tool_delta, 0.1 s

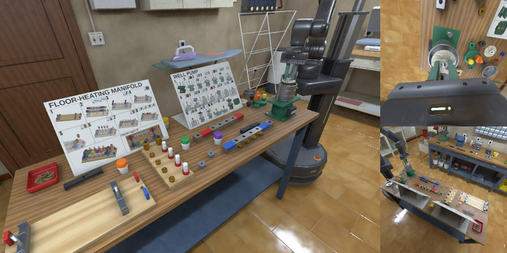R 502 296 932, 0 100 -1, -76 0 65, 21. Base. Camera 1297, -2 52 85, 100 4 0

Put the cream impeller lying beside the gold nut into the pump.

R500500518500500500480 B500500500
